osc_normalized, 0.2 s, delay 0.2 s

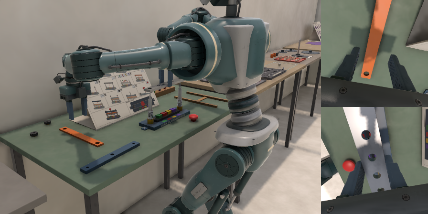R 321 4 174, 0 0 -100, 100 0 0, 35. L 467 370 98, -1 0 -100, 0 -100 0, 50. Base. Camera -470 994 502, 60 -73 -33, -77 -64 0

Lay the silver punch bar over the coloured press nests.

[0.004, -0.002, -0.086, 0.000, 0.000, 0.000, 1.00, 0.000, 0.000, 0.000, 0.000, 0.000, 0.000, 0.09, 0.000, 0.000, 0.000]
